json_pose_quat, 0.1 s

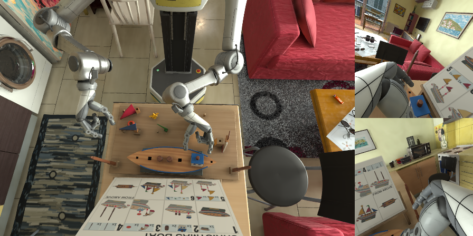R 751 -255 1123, 49 59 -64, 77 -64 -1, 29, tips 14 20 134, 17 82 135, 7 47 80, -11 43 71. L 807 89 1050, 85 -9 -53, -9 -100 3, 50, tips 11 -5 134, 16 -96 136, 7 -47 80, -11 -43 71. Base. Camera 931 9 1767, -33 0 -94, -2 100 0
{"right": {"position": [0.751, -0.255, 1.123], "rotation": [0.181, -0.822, -0.382, -0.381], "gripper": 0.029, "thumb": [0.014, 0.020, 0.134], "index": [0.017, 0.082, 0.135], "middle": [0.007, 0.047, 0.080], "ring": [-0.011, 0.043, 0.071]}, "left": {"position": [0.807, 0.089, 1.050], "rotation": [0.034, 0.873, -0.034, 0.485], "gripper": 0.050, "thumb": [0.011, -0.005, 0.134], "index": [0.016, -0.096, 0.136], "middle": [0.007, -0.047, 0.080], "ring": [-0.011, -0.043, 0.071]}, "base": [0.000, 0.000, 0.000]}

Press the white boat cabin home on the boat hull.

{"right": {"index": [0.017, 0.081, 0.135], "ring": [-0.011, 0.044, 0.071]}, "left": {"position": [0.810, 0.094, 1.039], "rotation": [0.015, 0.872, 0.000, 0.490], "thumb": [0.012, -0.005, 0.134], "index": [0.016, -0.097, 0.136], "middle": [0.006, -0.047, 0.080], "ring": [-0.011, -0.044, 0.071]}}
